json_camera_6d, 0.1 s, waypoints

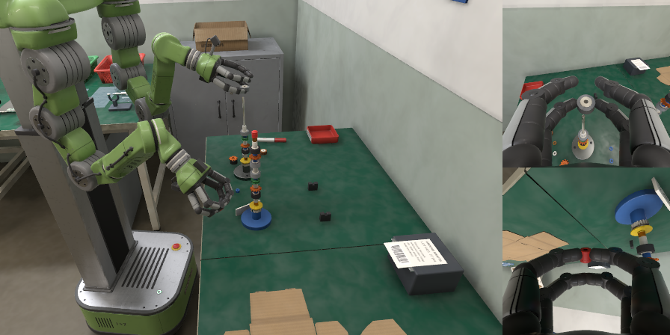R -66 101 858, 70 71 12, 39 -52 76, 7, tips 19 -11 130, 18 12 130, -18 5 129, -18 -5 130. L -18 -255 1012, 92 38 7, -16 55 -82, 22, tips 18 19 147, 18 -19 147, -18 -20 147, -18 20 147. Base. Camera 678, -2 -84 -55
{"right": {"position": [-0.066, 0.101, 0.858], "rotation": [-0.600, 0.485, 0.637, 0.393, -0.515, 0.762], "gripper": 0.007, "thumb": [0.019, -0.011, 0.130], "index": [0.018, 0.012, 0.130], "middle": [-0.018, 0.005, 0.129], "ring": [-0.018, -0.005, 0.130]}, "left": {"position": [-0.018, -0.255, 1.012], "rotation": [0.355, -0.742, -0.569, -0.164, 0.550, -0.819], "gripper": 0.022, "thumb": [0.018, 0.019, 0.147], "index": [0.018, -0.019, 0.147], "middle": [-0.018, -0.020, 0.147], "ring": [-0.018, 0.020, 0.147]}, "base": [0.000, 0.000, 0.000]}

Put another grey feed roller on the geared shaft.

{"right": {"position": [-0.067, 0.099, 0.859], "rotation": [-0.600, 0.485, 0.637, 0.392, -0.515, 0.762], "gripper": 0.000, "thumb": [0.018, 0.004, 0.121], "index": [0.020, -0.014, 0.109], "middle": [-0.018, -0.019, 0.110], "ring": [-0.018, 0.019, 0.111]}, "left": {"position": [-0.010, -0.254, 1.014], "rotation": [0.350, -0.744, -0.569, -0.165, 0.549, -0.819], "gripper": 0.021, "thumb": [0.018, 0.019, 0.147], "index": [0.018, -0.019, 0.147], "middle": [-0.018, -0.015, 0.145], "ring": [-0.018, 0.016, 0.145]}, "base": [0.000, -0.001, 0.000]}
